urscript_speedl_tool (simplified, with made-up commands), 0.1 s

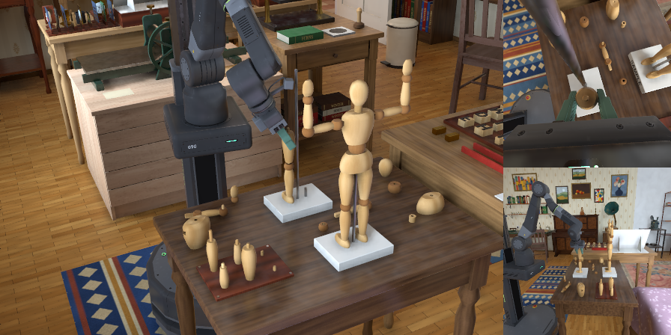R 66 687 1456, 49 87 12, 24 0 -97, 34. Base. Camera 1638, -2 46 89, 100 5 0

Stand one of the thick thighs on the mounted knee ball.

speedl(in_tool([-0.010, -0.003, 0.020, 0.00, 0.00, 0.00]), a=5)
rq_move(199)
set_base([0.000, 0.000, 0.00])
